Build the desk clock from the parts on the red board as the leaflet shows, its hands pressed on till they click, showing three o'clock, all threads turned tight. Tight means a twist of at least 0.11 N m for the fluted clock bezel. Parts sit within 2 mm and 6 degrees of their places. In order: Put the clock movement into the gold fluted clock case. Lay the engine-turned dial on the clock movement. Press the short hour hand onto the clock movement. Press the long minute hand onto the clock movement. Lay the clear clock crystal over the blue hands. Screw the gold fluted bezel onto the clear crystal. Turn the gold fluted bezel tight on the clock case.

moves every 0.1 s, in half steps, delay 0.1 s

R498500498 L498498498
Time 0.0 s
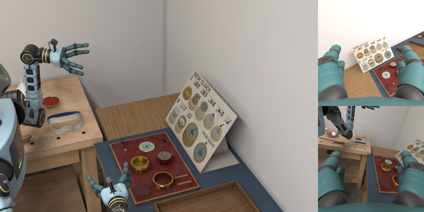C534 R456752523474507596594478527112t519434631i519566631m481566631r481434631e403773444 L420708652600507495493526404112t519566631i519434631m481434631r481566631e356780650

B504501498
B516502493
B530503486
L510504503 B541504481
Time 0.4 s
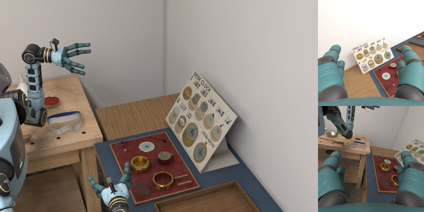C534 R458751523475507597594478526112t519434631i519566631m481566631r481434631e405773444 L423707651600506494492526404112t519566631i519434631m481434631r481566631e360779651

R512504502 B545505479
B543505480
B533504484
B519502491
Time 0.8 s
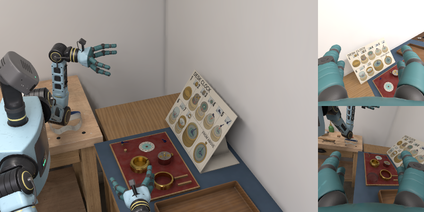C534 R479753521481507598596479520112t519434631i519566631m481566631r481434631e419773445 L453709652599508487486526404112t519566631i519434631m481434631r481566631e388780655

hold
hold
hold
hold
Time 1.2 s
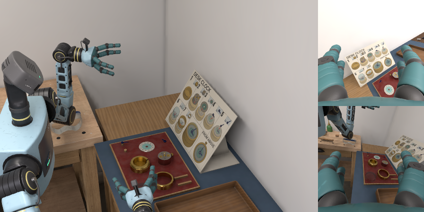C534 R478752520481507598596478520112t519434631i519566631m481566631r481434631e419773444 L451707651599507487486526405112t519566631i519434631m481434631r481566631e390780655

hold
hold
hold
hold
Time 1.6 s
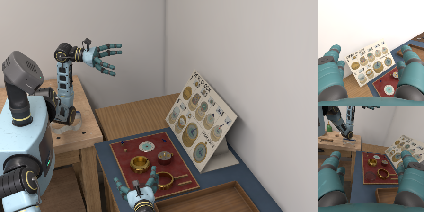C534 R479752520481507598596478520112t519434631i519566631m481566631r481434631e420773445 L453708651599507487486526405112t519566631i519434631m481434631r481566631e390780655

hold
hold
hold
hold
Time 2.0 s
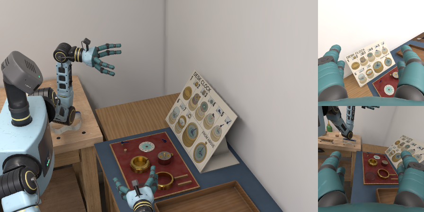C534 R479752520481507598596478520112t519434631i519566631m481566631r481434631e420773445 L453708651599507487486526405112t519566631i519434631m481434631r481566631e390780655

L503500496496502501500
L513502492490506503500e510498501
L528506486481512509500e520496501
L544512478473518512500e532494500
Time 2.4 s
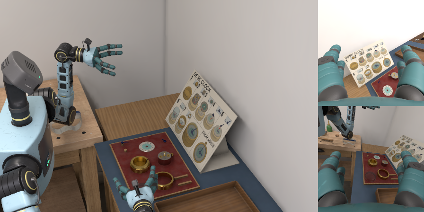C534 R478752520481507598596478520112t519434631i519566631m481566631r481434631e420773445 L455708650598508484482521404112t519566631i519434631m481434631r481566631e391779655

L558516468466524517500e540492501
L573522456461528523500e548490500
L583526443456530532500e556484499
L593534427453532541500e562480498
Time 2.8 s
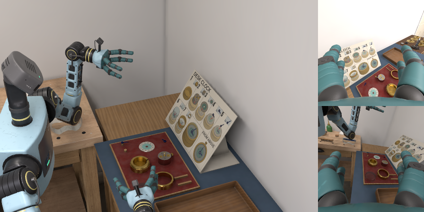C534 R479752520482507598596478520112t519434631i519566631m481566631r481434631e420773445 L466712643593515466466497406112t519566631i519434631m481434631r481566631e398778655

L601542410454532548500e566476495
L603554394455530558500e570472495
L603564379461528568500e572468493
L596578370468522575500e574462492
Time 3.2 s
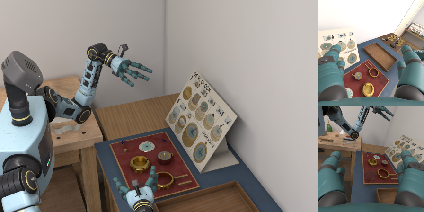C534 R479752520482507598596478520112t519434631i519566631m481566631r481434631e420773445 L484720626577531445457461418112t519566631i519434631m481434631r481566631e410773654

L589594367476516582500e571458491
L578610369487506584500e567454489
L565624379495498587500e563450490
L551636396506488588500e557448490
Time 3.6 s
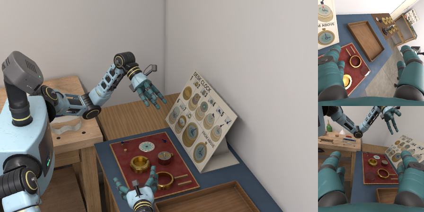C534 R479752520482507598596478520112t519434631i519566631m481566631r481434631e419773445 L498738603551557436478437426112t519566631i519434631m481434631r481566631e422765652

L538644420517478584500e553446491
L528648450527468579500e547446492
L517648480534462572500e541446493
L511642509539456563500e533448494
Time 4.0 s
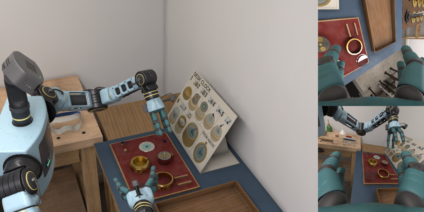C534 R479752520482507598596478520112t519434631i519566631m481566631r481434631e419773445 L503763593526583450518445418112t519566631i519434631m481434631r481566631e430757651

L506632533542452555500e529450494
L503616552542450547500e526452495
L499598567541452537500e520458497
L498578573540456529500e514462498
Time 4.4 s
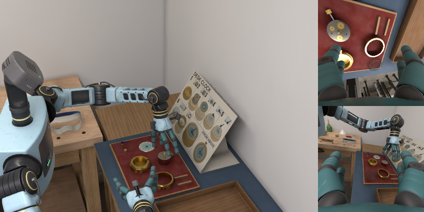C534 R479752520482507598596478520112t519434631i519566631m481566631r481434631e419773445 L504785600509597477554476419112t519566631i519434631m481434631r481566631e434749650

L497562571535462522500e510468499
L496544565530468514500e512474496
L497530553523476509500e510480497
L497518535517484506500e506486497
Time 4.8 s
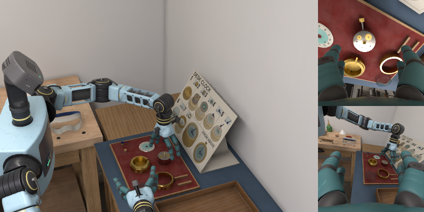C534 R479752520481507598596478520112t519434631i519566631m481566631r481434631e419773445 L504794612501600496570496429112t519566631i519434631m481434631r481566631e436744650

L496510519
L497502506504496501500
hold
hold
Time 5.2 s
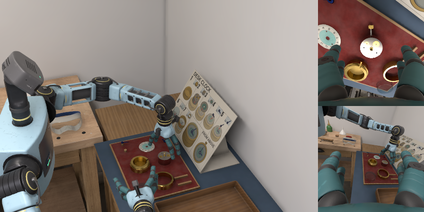C534 R479752520481507598596478520112t519434631i519566631m481566631r481434631e419773445 L504795614500600500573500432112t519566631i519434631m481434631r481566631e436743650

hold
hold
hold
L496498501
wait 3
L498518500t500490500i500510500m500510500r500490500
L500536498500500498500t500488500i500512500m500512500r500488500
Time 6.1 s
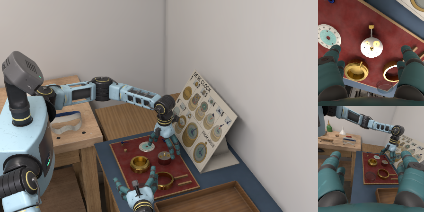C534 R479752520481507598596478520112t519434631i519566631m481566631r481434631e419773445 L504795614500600500573500432112t519566631i519434631m481434631r481566631e436743650

L500550498t500489500i500512500m500512500r500488500
L500548500t500489500i500511500m500511500r500489500
L498538500t500489500i500511500m500511500r500489500
L496526501t500489500i500511500m500511500r500489500
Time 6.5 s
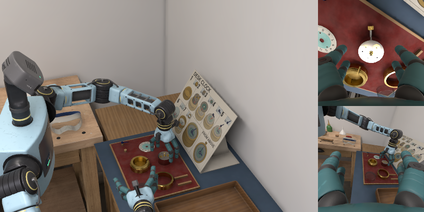C534 R479752520481507598596478520112t519434631i519566631m481566631r481434631e419773445 L504803614500600500573500432086t519550631i519448631m481448631r481552631e436746650

Lt500489500i500511500m500511500r500489500
Lt500489500i500511500m500511500r500489500
L498500500t500489500i500511500m500511500r500489500
Lt500488500i500511500m500511500r500489500
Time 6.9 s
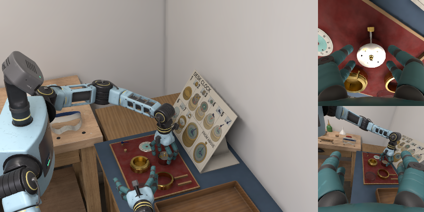C534 R479752520481507598596478520112t519434631i519566631m481566631r481434631e419773445 L504805614500600500573500432060t519537631i519461632m481461632r481539632e435747650

Lt500488500i500512500m500512500r500488500
Lt500499500i500508500m500508500r500492500
Lt500497498i500506498m500505498r500495498
Lt500490497i500516496m500514496r500488496
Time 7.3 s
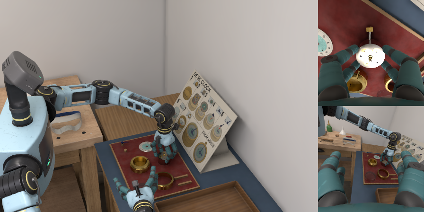C534 R479752520481507598596478520112t519434631i519566631m481566631r481434631e419773445 L504805614500600500573500432045t519530632i519469632m481470632r481529632e435747650

Lt500483495i500524493m500522493r500478493
Li500523493
Lr500480494
hold
L496480501
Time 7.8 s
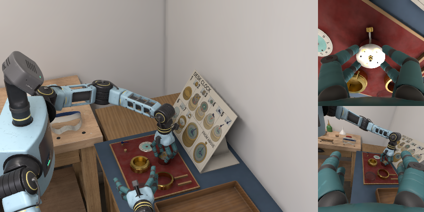C534 R479752520481507598596478520112t519434631i519566631m481566631r481434631e419773445 L504805614500600500573500432042t519528630i519470631m481471631r481527631e435747650

L492450499500502500500
L470430490500508500500
L434434476500518500500
L403456464500528502500
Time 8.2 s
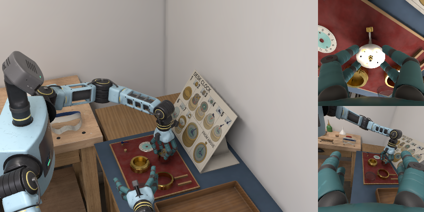C534 R479752520481507598596478520112t519434631i519566631m481566631r481434631e419773445 L502798613501600500572499430042t519528630i519470631m481471631r481527630e434744653

L382476461500534502500
L386496463500532502500
L405510468498526502500
L435514478498518502500
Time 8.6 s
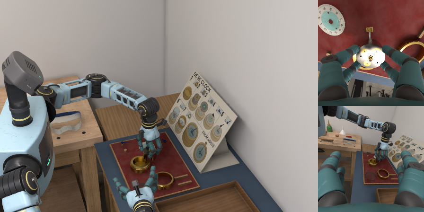C534 R478752520481507598596478520112t519434631i519566631m481566631r481434631e419773445 L484794607501600500558500419042t519528630i519470631m481471631r481527630e426744660

L464510489
L483504494
L494500499500502502500
hold
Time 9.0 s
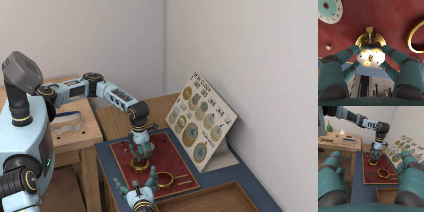C534 R479752520481507598596478520112t519434631i519566631m481566631r481434631e419773445 L478796605500600500553500415042t519528630i519470631m481471631r481527630e425744661

hold
L498498500500502500500
L498500498500514500500
L498500498500528500500
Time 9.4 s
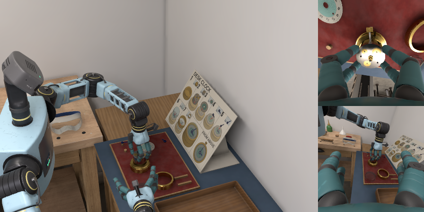C534 R479752520481507598596478520112t519434631i519566631m481566631r481434631e419773445 L478796605500600500552500415042t519528630i519470631m481471631r481527630e425744661

L496500499500538500500
L496500499500538500500
L496504499500528500500
L498508500
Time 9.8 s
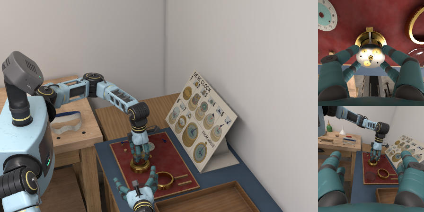C534 R479752520481507598596478520112t519434631i519566631m481566631r481434631e419773445 L477797605500600500532500405042t519528630i519470631m481471631r481527630e425744661

L498512500
L498512500
L498512500
L498512500
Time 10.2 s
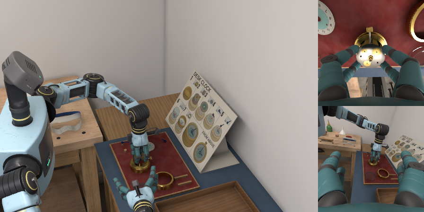C534 R479752520481507598596478520112t519434631i519566631m481566631r481434631e419773445 L477799605500600500530500405042t519528630i519470631m481471631r481527630e425745660

L498512500
L498514500
L498514500
L498512500
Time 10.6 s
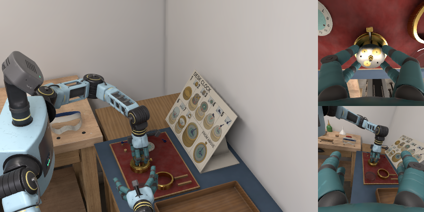C534 R479752520481507598596478520112t519434631i519566631m481566631r481434631e419773445 L477802605499600500530500405042t519528630i519470631m481471631r481527630e425746660

hold
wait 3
L498500500t500493499i500512498m500511498r500490498
Lt500499500i500499500m500501500r500500501
Lt500502500i500498500m500498500r500502500
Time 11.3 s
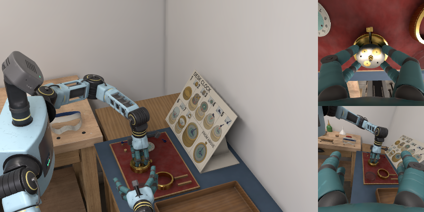C534 R479752520481507598596478520112t519434631i519566631m481566631r481434631e419773445 L478803605500600500530500405043t519529631i519469631m481471631r481528631e425746660

L496500501t500504500i500496500m500496500r500504500
Lt500510500i500490500m500490500r500511500
Lt499517500i500485500m500484500r500518500
Lt499513500m500488500r500514500
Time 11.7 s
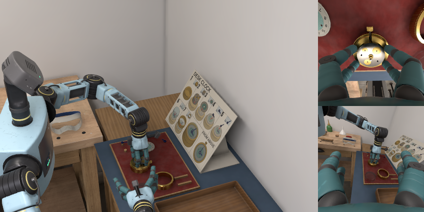C534 R479752520481507598596478520112t519434631i519566631m481566631r481434631e419773445 L477803605500600500530500405056t519535631i519463631m481465631r481535631e424746660

Lt499507500i500494500r500508500
Lt500501500r500502500
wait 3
L498498498
hold
L501478508500492500500
L503446524500478498500
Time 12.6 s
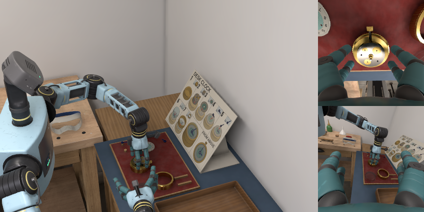C534 R479752520481507598596478520112t519434631i519566631m481566631r481434631e419773445 L477803605500600500530500405075t519545631i519455631m481455631r481545631e425746660

L509436555500448498500
L514454593500410500500
L520482624500380500500
L525502642500364502500
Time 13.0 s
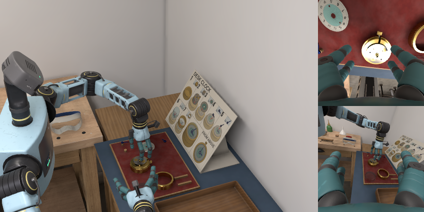C534 R479752520481507598596478520112t519434631i519566631m481566631r481434631e419773445 L479795612500600500553500415075t519545631i519455631m481455631r481545631e421743663

L522520634502372500500
L518538609502396500500
L509540571502430500500
L505528538502462500500
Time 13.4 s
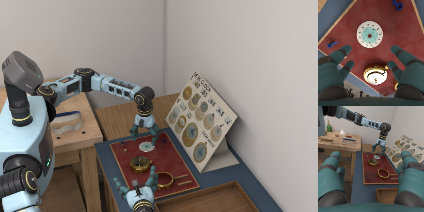C534 R479752520482507598596478520112t519434631i519566631m481566631r481434631e419773445 L483797634500600499596500473075t519545631i519455631m481455631r481545631e414742668

L500512514
hold
hold
hold
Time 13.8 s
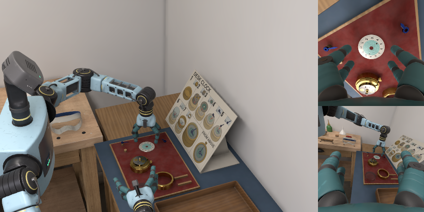C534 R479752520481507598596478520112t519434631i519566631m481566631r481434631e419773445 L484801639500600500599500490075t519545631i519455631m481455631r481545631e413743668

hold
L500522498t500497500i500503500m500503500r500497500
L500544498t500495500i500506500m500507500r500493500
L500554498t500497500i500503500m500502500r500497500
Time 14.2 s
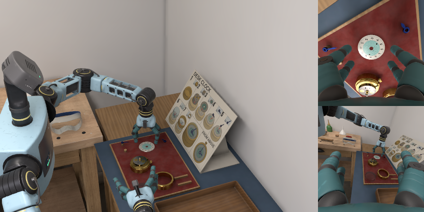C534 R479752520481507598596478520112t519434631i519566631m481566631r481434631e419773445 L484804639500600500599500489070t519543631i519457631m481457631r481543631e413744668

L498548500t500494500i500509500m500509500r500491500
L498530500t500501500i500499500m500499500r500501500
Lt500501500i500499500m500498500
hold
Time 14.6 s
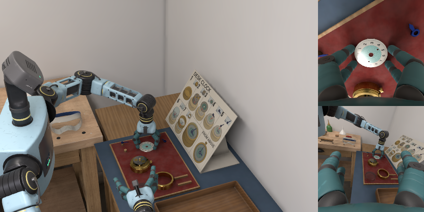C534 R479752520481507598596478520112t519434631i519566631m481566631r481434631e419773445 L484810639500600500599500489065t519541631i519460631m481460631r481540631e414746667

hold
hold
Lt500494500i500505500m500506500r500494500
Lt500488500i500511500m500512500r500488500
Lt500488500i500511500m500512500
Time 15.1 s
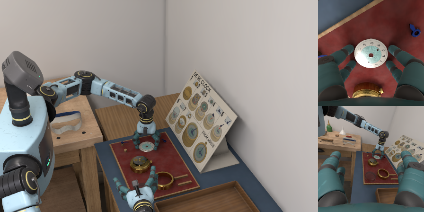C534 R479752520481507598596478520112t519434631i519566631m481566631r481434631e419773445 L484810639500600500599500489058t519537631i519462632m481463631r481537631e414746667

Lt500489500i500512500m500511500r500489500
Lt500497499i500505499m500504499r500495499
L498502500t500494499i500509498m500509498r500491498
L498504500t500492498i500511497m500512497r500488497
hold
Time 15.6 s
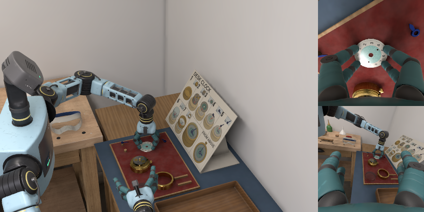C534 R479752520481507598596478520112t519434631i519566631m481566631r481434631e419773445 L484810639500600500599500489045t519530631i519469631m481469631r481530631e414746667

hold
L498504500
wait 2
L498494500
L498486500
L498472500
L496456497500506500500
L494430485500530500500
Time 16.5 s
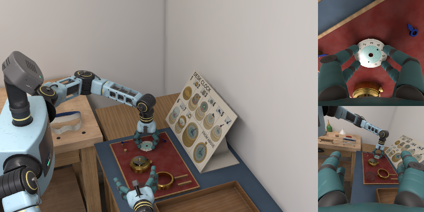C534 R479752520481507598596478520112t519434631i519566631m481566631r481434631e420773445 L485808639500600500599500489045t519530631i519469631m481469631r481530631e413745668

L492414473500560500500
L489426459500594500500
L487450449500618500500
L486476443500632500500
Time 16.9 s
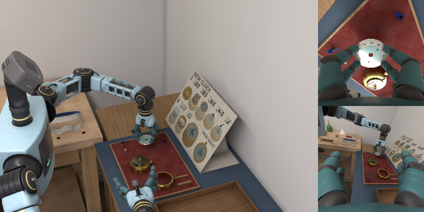C534 R479752520481507598596478520112t519434631i519566631m481566631r481434631e419773445 L483797635500600500593500462045t519530631i519469631m481469631r481530631e414742668

L484490442500638500500
L484496442498640500500
L484496442498640500500
L484498444498640500500
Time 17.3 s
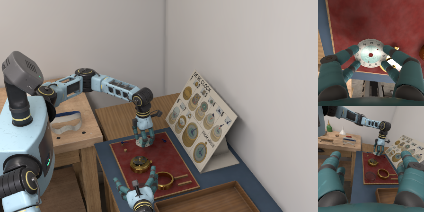C534 R479752520481507598596478520112t519434631i519566631m481566631r481434631e420773445 L481794625500600500529500404045t519530631i519469631m481469631r481530631e417742666

L484498442500638500500
L484500442500638500500e522498487
L484502442500638500500
L485508446498632500500
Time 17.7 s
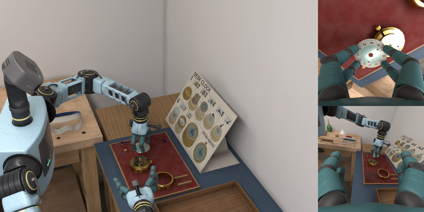C534 R479752520481507598596478520112t519434631i519566631m481566631r481434631e419773445 L479794615500600500451501413045t519530631i519469631m481469631r481530631e420742664

L486512451498618500500
L490512467498580500500
L494506483500542500500
hold
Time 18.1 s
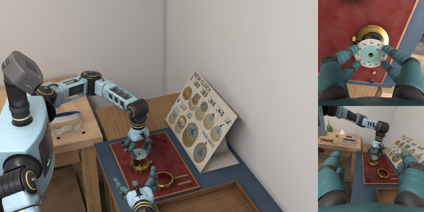C534 R479752520481507598596478520112t519434631i519566631m481566631r481434631e419773445 L477796607500600500409500458045t519530631i519469631m481469631r481530631e423743662

hold
hold
hold
L499500496
L501500492
